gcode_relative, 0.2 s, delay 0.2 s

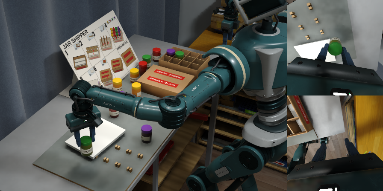R 383 -290 125, 0 0 -100, 26 -96 0, 60. L 269 686 133, 1 0 -100, 26 96 0, 41. Base. Camera -685 1323 1120, 59 -57 -58, -70 -72 0

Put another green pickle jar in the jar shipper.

T2 G91 G1 X14.8 Y-44.4 Z1.1 A0.0 B0.3 C-2.2 S36.9
